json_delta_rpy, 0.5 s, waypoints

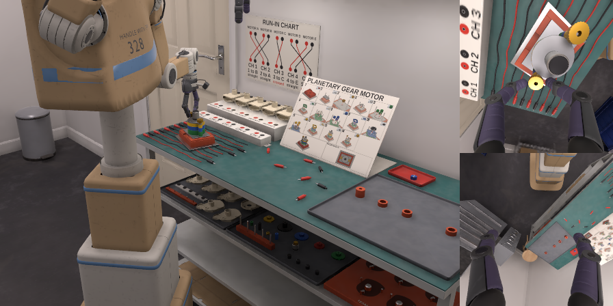R 385 -140 638, 0 0 -100, 0 100 0, 126, tips 0 -74 146, 0 74 147. L 75 640 117, 0 0 -100, -30 -95 0, 31, tips 0 24 146, 0 -23 147. Base. Camera 529 -1328 809, -14 91 -40, 99 14 -1

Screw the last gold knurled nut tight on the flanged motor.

{"right": {"position": {"x": 0.1, "y": -0.1, "z": 0.0}}, "left": {"position": {"x": -0.7, "y": -0.1, "z": 0.1}, "rotation": {"roll": 0.2, "pitch": 0.0, "yaw": 18.3}, "index": {"index_x": 0.0, "index_y": 0.1, "index_z": 0.1}}, "base": {"forward": -0.2, "left": 0.1, "turn_left": 0.0}}
